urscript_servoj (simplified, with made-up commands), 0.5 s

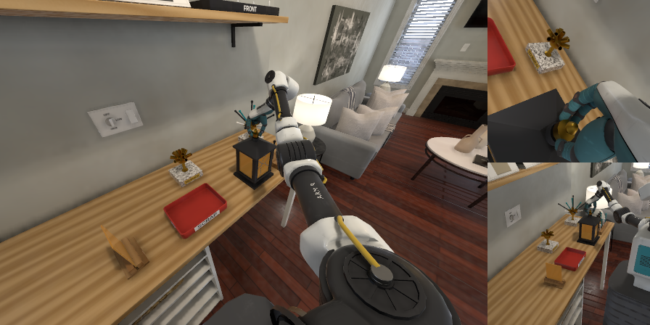R joints 72 39 48 49 -104 -54, 564 -510 261, 0 1 -100, 78 63 0, 22, tips 14 29 124, 24 66 125, 6 65 125, -10 43 56, -22 42 51. Torso joints 410. Base. Head -37 38. Camera 65 -60 625, 62 -47 -62, -61 -80 0
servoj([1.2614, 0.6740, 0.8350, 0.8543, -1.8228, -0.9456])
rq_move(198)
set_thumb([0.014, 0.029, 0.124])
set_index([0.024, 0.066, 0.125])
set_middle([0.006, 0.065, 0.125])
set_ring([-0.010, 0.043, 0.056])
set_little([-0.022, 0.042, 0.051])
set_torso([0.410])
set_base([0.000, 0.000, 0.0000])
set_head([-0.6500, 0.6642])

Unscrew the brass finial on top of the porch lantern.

servoj([1.0467, 0.7130, 1.1779, 0.8373, -1.7299, -0.4996])
rq_move(175)
set_thumb([0.014, 0.024, 0.124])
set_index([0.024, 0.070, 0.125])
set_middle([0.006, 0.070, 0.125])
set_ring([-0.010, 0.042, 0.056])
set_little([-0.021, 0.041, 0.051])
set_base([0.000, 0.000, 0.0003])
